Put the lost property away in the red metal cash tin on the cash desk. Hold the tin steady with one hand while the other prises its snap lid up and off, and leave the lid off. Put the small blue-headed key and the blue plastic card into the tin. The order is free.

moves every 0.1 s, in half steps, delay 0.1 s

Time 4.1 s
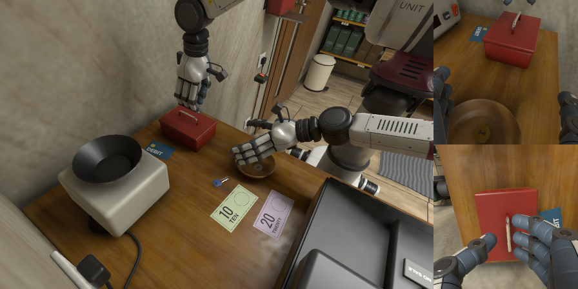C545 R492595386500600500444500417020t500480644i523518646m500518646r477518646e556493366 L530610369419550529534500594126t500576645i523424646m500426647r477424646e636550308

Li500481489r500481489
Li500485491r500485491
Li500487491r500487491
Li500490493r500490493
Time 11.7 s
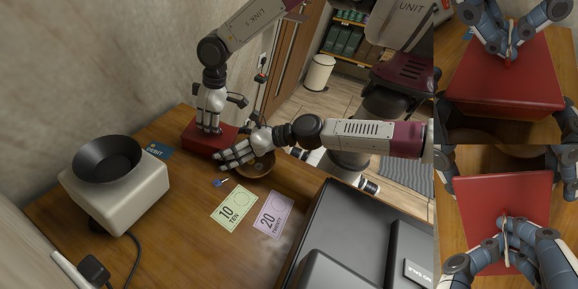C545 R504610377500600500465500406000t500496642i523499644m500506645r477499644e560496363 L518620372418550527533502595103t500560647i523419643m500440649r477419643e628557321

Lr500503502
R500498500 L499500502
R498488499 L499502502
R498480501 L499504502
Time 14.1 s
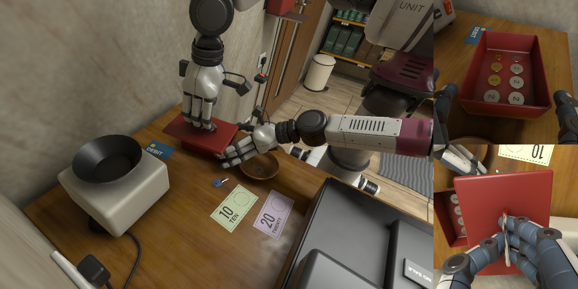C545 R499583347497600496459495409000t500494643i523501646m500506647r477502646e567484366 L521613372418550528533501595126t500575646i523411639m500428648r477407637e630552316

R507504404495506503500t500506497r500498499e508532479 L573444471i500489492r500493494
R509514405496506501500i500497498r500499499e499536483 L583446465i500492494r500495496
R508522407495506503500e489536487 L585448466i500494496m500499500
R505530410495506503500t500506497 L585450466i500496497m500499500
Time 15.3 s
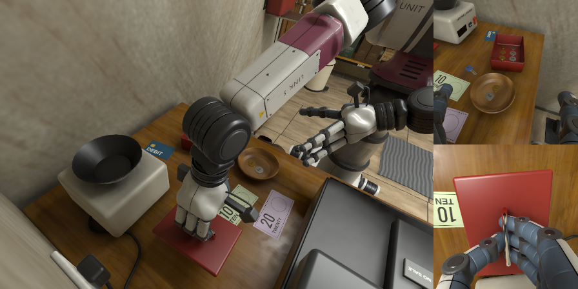C545 R500612301493599489448487416000t500493644i523502646m500506647r477503646e557525359 L561588356418550528533501595126t500576645i523397629m500426647r477400632e663532288

R497548497 L500500500r500497497
R498536499
R498530499 Lr500499499
R500518500
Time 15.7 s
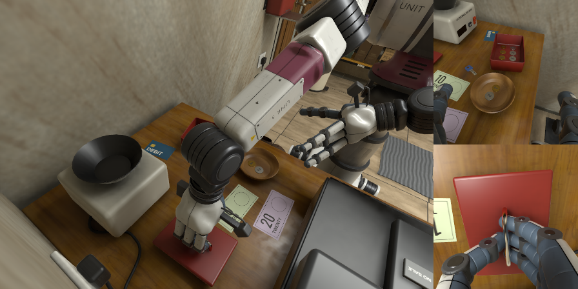C545 R499620300492599488448486416000t500493644i523502646m500506647r477503646e555533360 L561588356418550528533501594126t500576645i523397629m500426647r477397629e663532288

Ri500498499r500497499
R500500500
hold
hold
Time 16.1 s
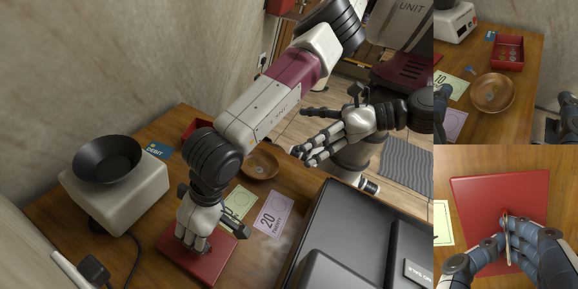C545 R499621300492599488448486416000t500494643i523502646m500506647r477503646e554533360 L561588356418550528533501594126t500576645i523397629m500426647r477397629e663532288

Rt500505498i500498499
Rt500500499i500503500m500499499r500502500
Rt500490501i500513501m500509500r500512501
Rt500483501i500516500m500515499r500516500
R500500500t500483501i500517500m500514500r500517500
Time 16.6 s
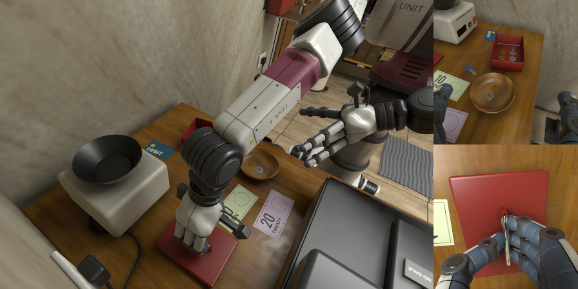C545 R499621300492599488448486416003t500489644i523509646m500510647r477509647e554533360 L561588356418550528533501594126t500576645i523397629m500426647r477397629e663532288

Rt500489501i500511500r500511500
hold
Rt500496500
hold
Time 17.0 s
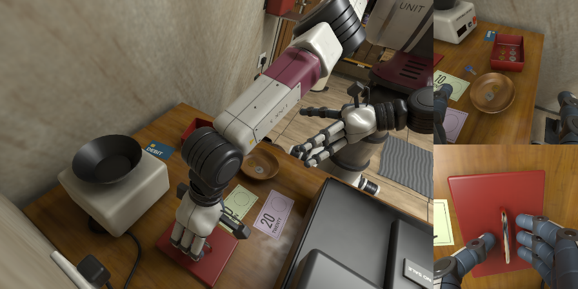C545 R499621300492599488448486416027t500477644i523522646m500522647r477523647e554533360 L561588356418550528533501594126t500576645i523397629m500426647r477397629e663532288

Rt500496501
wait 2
R501478502t500503501i500496500m500496500r500495500
R505454510502496501500
R510438530504478501500t500505500i500496500m500496500
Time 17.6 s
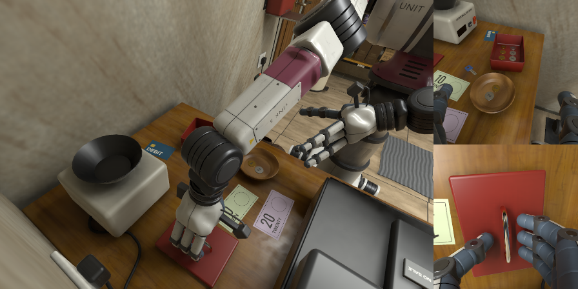C545 R499618301492599488448486416026t500477645i523521646m500520647r477521647e557528359 L561588356418550528533501594126t500576645i523397629m500426647r477397629e663532288

R518442555508458502500t500510497i500496499m500495499r500495499
R524458576510444501500t500502500i500498500m500499500r500499500e532400499
R529476589513434499500e521410508
R529492596513430499500i500500501e511424513
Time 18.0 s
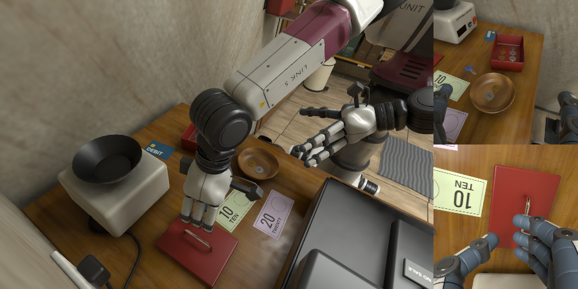C545 R503608313494599491478490403016t500483644i523517646m500517646r477517646e563507358 L561588356418550528533501594126t500576645i523397629m500426647r477397629e663532288

R528502598513430499500e503436518
R527514595511430497500e490450522
R527526587509434496500e479464523
R520536562507446496500e477488516
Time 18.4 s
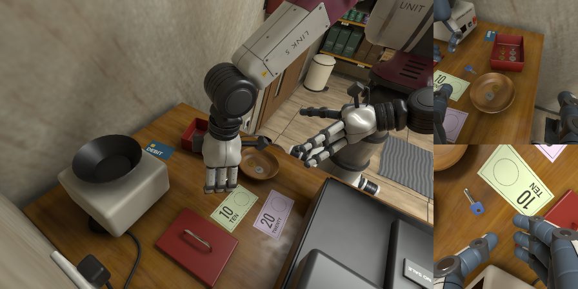C545 R509609334498600497529497404018t500481645i523517647m500517647r477517646e562496362 L561588356418550528533501594126t500576645i523397629m500426647r477397629e663532288

R511536534507462498500e479506507
R504524516504480499500e487512501
hold
hold
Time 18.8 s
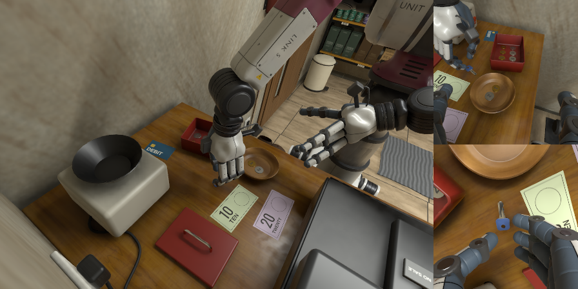C545 R511615341500600500551500414018t500481645i523517647m500517647r477517646e559497363 L561588356418550528533501594126t500576645i523397629m500426647r477397629e663532288

R500498500500500500500
hold
R500504500
R498516499500498500500
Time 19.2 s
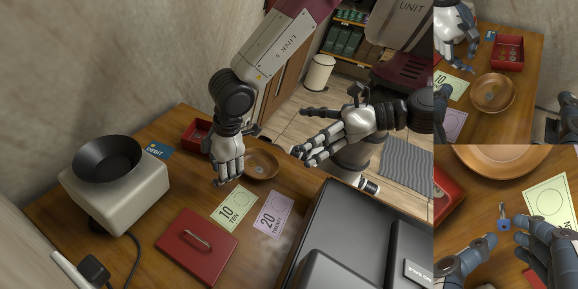C545 R511615341500600500551500414018t500481645i523517647m500517647r477517646e559497363 L561588356418550528533501594126t500576645i523397629m500426647r477397629e663532288

R498528501
R498536501501498498500
R499538502501496498500
R499530502
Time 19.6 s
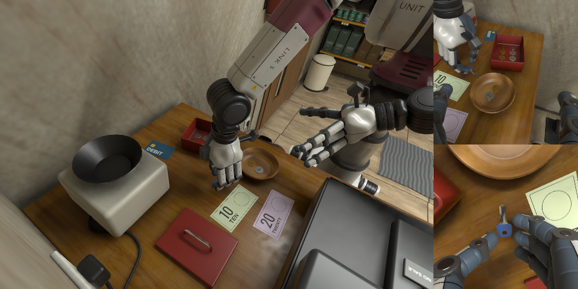C545 R511622341501600500553500415018t500481645i523517647m500517647r477517646e556502363 L561588356418550528533501594126t500576645i523397629m500426647r477397629e663532288

R500520500
R500512500
hold
hold
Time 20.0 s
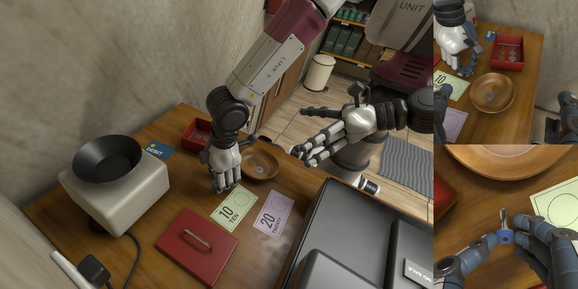C545 R511624341500600500553500415018t500481645i523517647m500517647r477517646e556504362 L561588356418550528533501594126t500576645i523397629m500426647r477397629e663532288

Rt500504500i500496500m500496500r500496500
Rt500505500i500495500m500495500r500495500
Ri500495500m500495500
Rt500505500i500495500m500495500r500495500
R501506496500500500500t500505500i500495500m500495500r500495500
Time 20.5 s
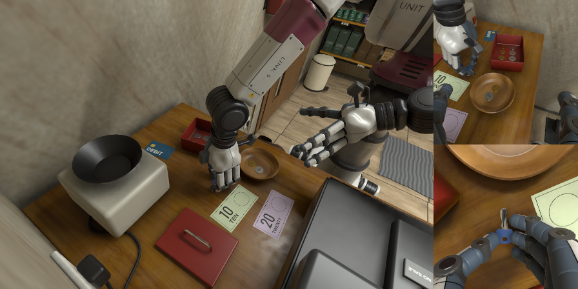C545 R511624342500600500553500415011t500484645i523512647m500512647r477512647e556504362 L561588356418550528533501594126t500576645i523397629m500426647r477397629e663532288

Rt500505500i500495500m500495500r500495500
Rt500506500i500495500m500495500r500495500
Rt500505500i500495500m500494500r500495500
Rt500503498i500499499m500498499r500500499
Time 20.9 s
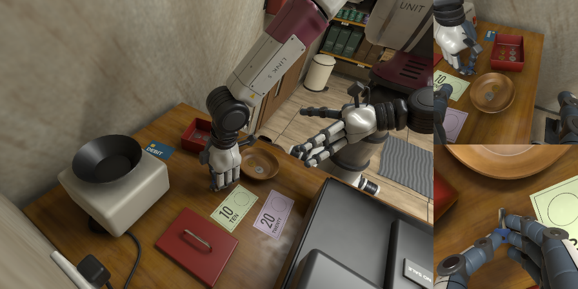C545 R511624341500600500553501415005t500486646i523507647m500509647r477506647e556504362 L561588356418550528533501594126t500576645i523397629m500426647r477397629e663532288

Rt500506497i500499499m500497498r500499499
Rt500507497i500499499
Rt500507497
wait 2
R502488501500498500500
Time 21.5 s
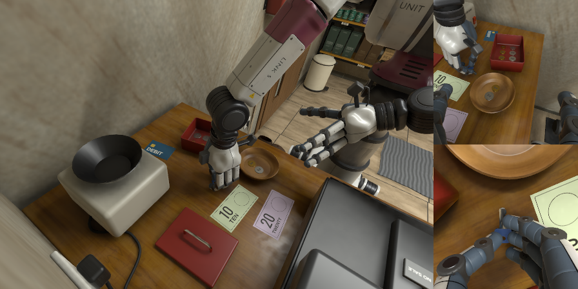C545 R511624341500600500553500415005t500487645i523505646m500510647r477506646e556504362 L561588356418550528533501594126t500576645i523397629m500426647r477397629e663532288

R500466506500492500500e499468510
R495442526500480500500m500495498e493440525
R493432548500468500500e490428535
R489440568500464500500e491432537
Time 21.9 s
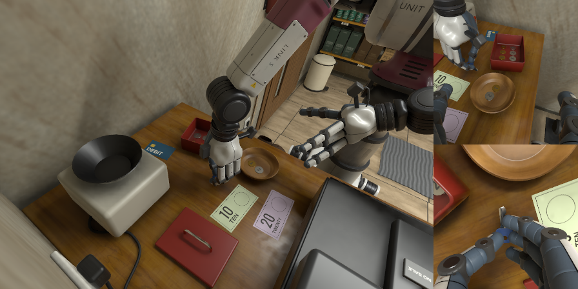C545 R510616345500600500562500421005t500488644i523505646m500511647r477506646e555493367 L561588356418550528533501594126t500576645i523397629m500426647r477397629e663532288

R488454580501462498500e490446535
R483466587501462498500e483456539
R484478591500462500500e470462546
R484494591502464501500e465474544
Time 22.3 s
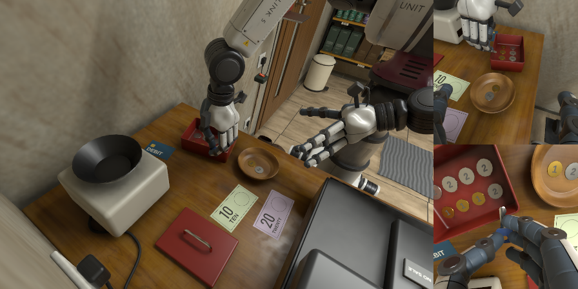C545 R507606362500600499581500442005t500489644i523505646m500511647r477506646e551482376 L561588356418550528533501594126t500576645i523397629m500426647r477397629e663532288

R485508583502466501500e459488542
R489520559502472501500e467502528
R494524534502482501500e479514509
R498516514502492501500e492512498
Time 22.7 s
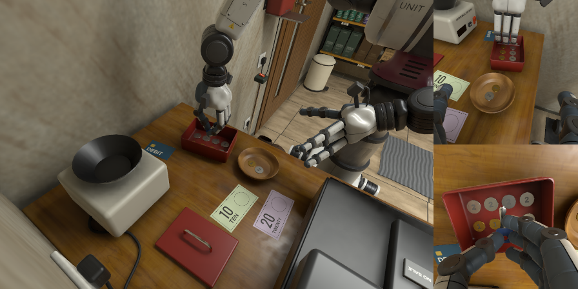C545 R504609377500600500592500462005t500489644i523505646m500511647r477506646e543482382 L561588356418550528533501594126t500576645i523397629m500426647r477397629e663532288

Re499506498
hold
hold
hold
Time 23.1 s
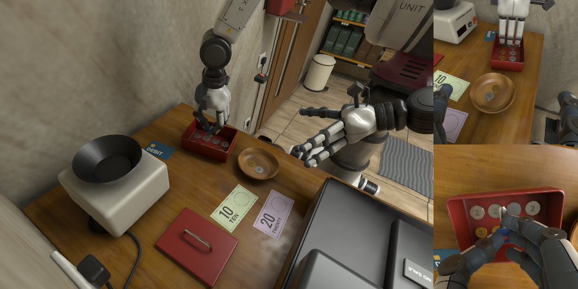C545 R504610378499600500593501463005t500489644i523505646m500511647r477506646e543482382 L561588356418550528533501594126t500576645i523397629m500426647r477397629e663532288

R500500500
R500510500
R500528500499500498500
R501542498
R498548499
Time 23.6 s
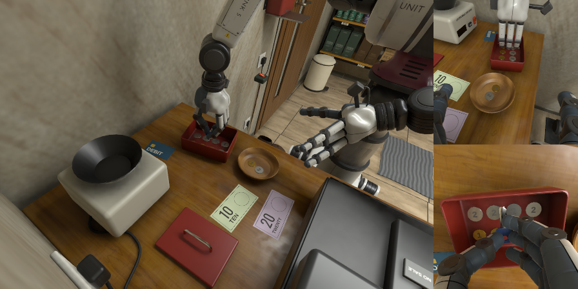C545 R504615378501600500593499463005t500489644i523505646m500511647r477506646e540486382 L561588356418550528533501594126t500576645i523397629m500426647r477397629e663532288

R500542500
R502530501
R500518500
hold
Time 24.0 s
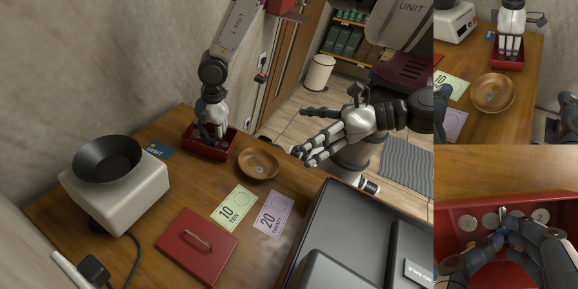C545 R504622378501600500593499463005t500489644i523505646m500511647r477506646e537492381 L561588356418550528533501594126t500576645i523397629m500426647r477397629e663532288

hold
hold
Rt500504498i500501500m500495498r500501500
Rt500499499i500505500m500499498r500505500
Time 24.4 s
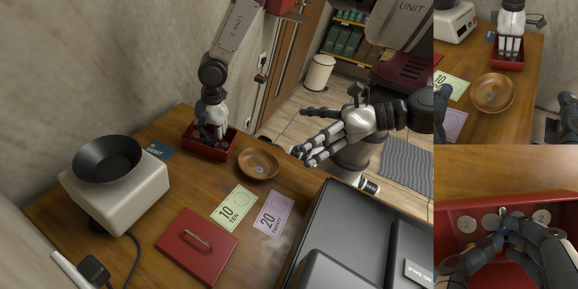C545 R504622378501600500593499463005t500489644i523505646m500511647r477506646e537492381 L561588356418550528533501594126t500576645i523397629m500426647r477397629e663532288

Rt500495500i500510501m500504499r500510501
Rt500493501i500511501m500505500r500510501
Rm500506500
Ri500504500m500503500
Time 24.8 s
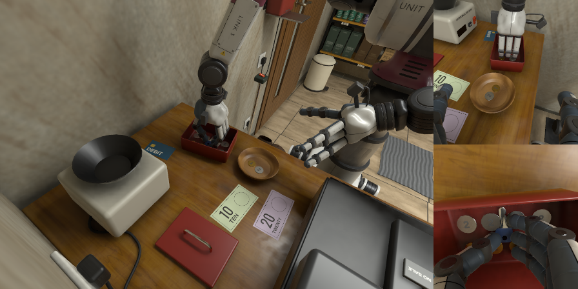C545 R504622378501600500593499463014t500483645i523516647m500516647r477515647e537492381 L561588356418550528533501594126t500576645i523397629m500426647r477397629e663532288

hold
hold
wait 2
R500478500t500491500i500508500m500508500r500508500
R500456500500498500500t500483500i500516500m500517500r500517500
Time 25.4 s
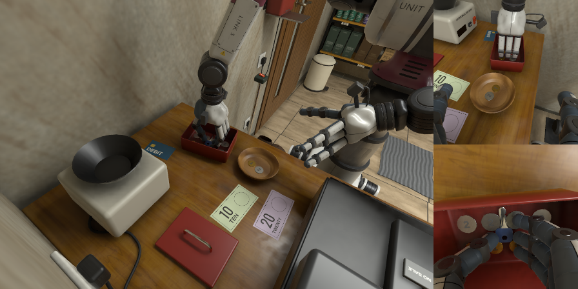C545 R504621378501600500593499464020t500480645i523518647m500518646r477518647e538490381 L561588356418550528533501594126t500576645i523397629m500426647r477397629e663532288

R500446500500488500500t500476500i500523500m500524500r500524500
R499448502500472500500t500473500i500527500m500527500r500527500
R500466500500452500500t500471500i500528500m500528500r500528500
R500486500500436500500t500472500i500526500m500525500r500528500e505490504
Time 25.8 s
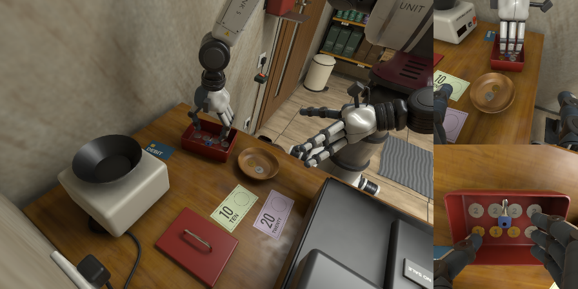C545 R504610378500600500599500483077t500453646i523548647m500548647r477548648e542482384 L561588356418550528533501594126t500576645i523397629m500426647r477397629e663532288

R500496500500428500500t500472500i500526500m500525500r500523500e506500493
R500498500500426500500t500480499i500517499e504500495
R500498500500426500500i500509499m500510499r500509499e502496501
R499496502500426500500e501496502
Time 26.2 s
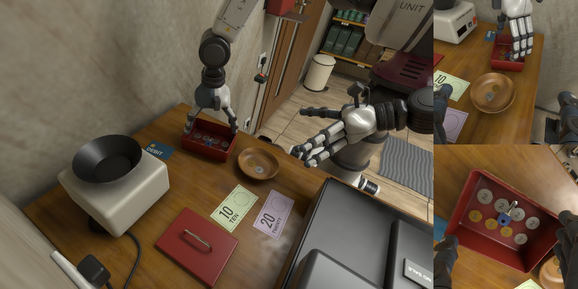C545 R504610378501600500593499537126t500427646i523573647m500573647r477572647e542482383 L561588356418550528533501594126t500576645i523397629m500426647r477397629e663532288

R499496502499428502500e504496499
R500496500499428502500
R500496500500428500500e502496501
R499498502500434500500
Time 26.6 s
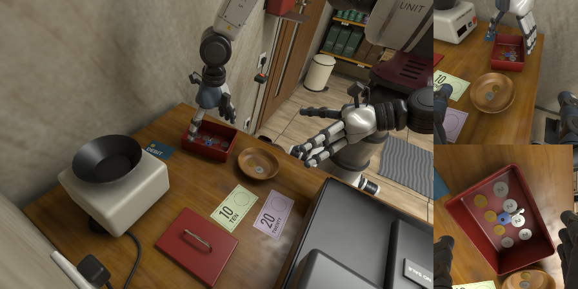C545 R504609378500600500561500579126t500425645i523574647m500574647r477574647e543481383 L561588356418550528533501594126t500576645i523397629m500426647r477397629e663532288

R500498500500450500500e503500497
R502498501500468500500
R502500501500484500500
R500500500
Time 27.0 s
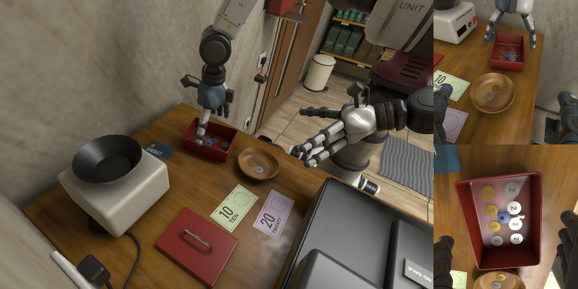C545 R504608379500600500537500593126t500424645i523574647m500574647r477574647e543481384 L561588356418550528533501594126t500576645i523397629m500426647r477397629e663532288

hold
hold
hold
hold
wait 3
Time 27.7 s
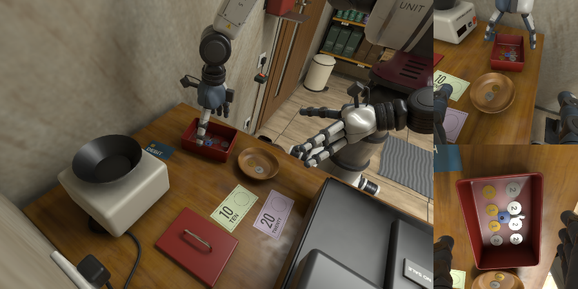C545 R504608379500600500537500593126t500424645i523574647m500574647r477574647e543481384 L561588356418550528533501594126t500576645i523397629m500426647r477397629e663532288

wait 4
R500514500502498501500t500504500i500496500m500496500r500496500
R500528500t500511504i500494502m500494502r500494502
R500536500t500502500i500498500m500498500r500498500
R500538500499500502500t500512504i500494502m500494502r500494502
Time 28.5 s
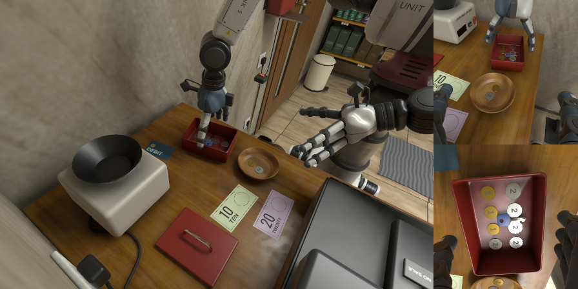C545 R504613379500600501536499593121t500430647i523569648m500569648r477570648e541485382 L561588356418550528533501594126t500576645i523397629m500426647r477397629e663532288

R502532501t500527504i500486503m500486503r500486503
R502522501t500503500i500499500m500499500r500499500
R500512500t500512502i500495501m500496501r500496501
R500508500t500487495i500507497m500507497r500507497
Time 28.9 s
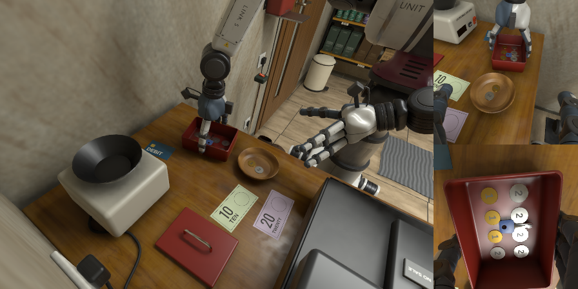C545 R504618378499600500536500593108t500438649i523565649m500565649r477565649e538488382 L561588356418550528533501594126t500576645i523397629m500426647r477397629e663532288

Rt500486495
Rt500485494i500507498
Rt500500497i500498499m500498499r500498499
Rt500515500i500488500m500488500r500488500
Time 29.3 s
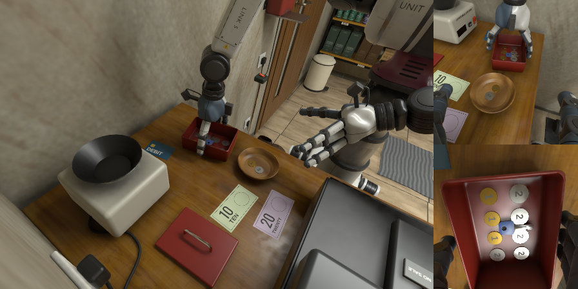C545 R504619379499600500536500593125t500427644i523570646m500569646r477570646e538488382 L561588356418550528533501594126t500576645i523397629m500426647r477397629e663532288

Rt500516501m500487500r500487500
Rt500509501i500497500m500497500r500497500
Rt500510503i500497502m500497502r500497502
Rt500529503i500487503m500487503r500487503
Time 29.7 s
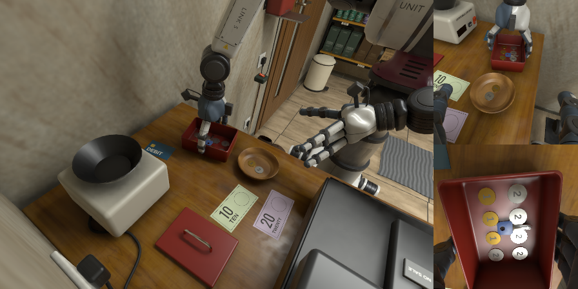C545 R504619379499600500536500593107t500437644i523562646m500562646r477562646e538488382 L561588356418550528533501594126t500576645i523397629m500426647r477397629e663532288

Rt500547498i500475503m500475503r500475503
Rt500547496i500475502m500475502r500475502
Rt500548494i500473501m500472501r500472501
hold
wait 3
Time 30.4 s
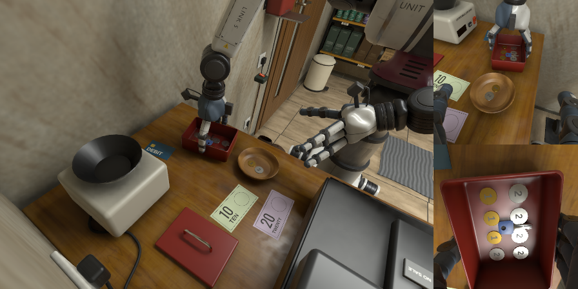C545 R504618378499600500536500593103t500440646i523561647m500561647r477561647e538488382 L561588356418550528533501594126t500576645i523397629m500426647r477397629e663532288

R491490508
R479480517500502500500
R457480534500512500500
R441484546500524500500
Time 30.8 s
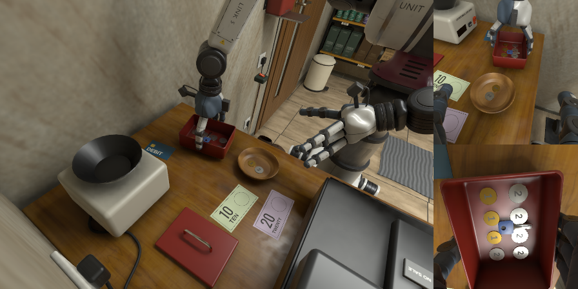C545 R499616382499600500540500592103t500440646i523561647m500561647r477561647e537487384 L561588356418550528533501594126t500576645i523397629m500426647r477397629e663532288

R438496551500528500500
R443506546500524500500
R465514529500514500500
R487514511
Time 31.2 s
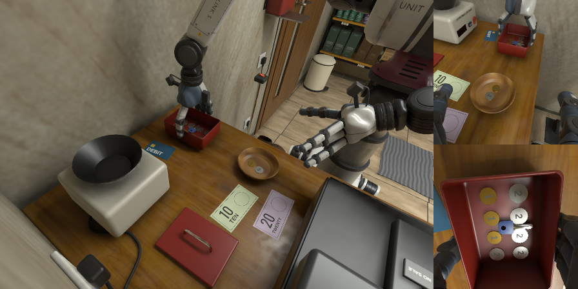C545 R488617391500600500554500584103t500440646i523561647m500561647r477561647e531492389 L561588356418550528533501594126t500576645i523397629m500426647r477397629e663532288

R499508502
hold
hold
R500504500t500537498i500479501m500479501r500479501
Rt500513501i500493501m500493501r500493501
